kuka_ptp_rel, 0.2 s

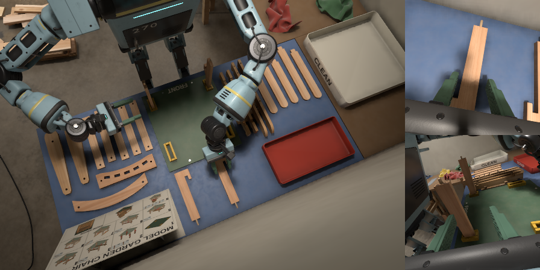R joints 49 73 -50 115 -33 58 -90, 345 -197 167, -14 96 -24, 99 12 -8, 60. L joints 102 10 -106 70 -130 58 78, 661 43 53, 58 0 -81, 0 -100 0, 49. Torso joints 450. Base. Camera 782 -126 1112, -25 13 -96, 38 93 3

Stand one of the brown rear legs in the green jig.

L: PTP_REL {A1 -1.43, A2 -0.67, A3 -0.16, A4 -1.91, A5 -0.27, A6 -1.08, A7 -0.47}
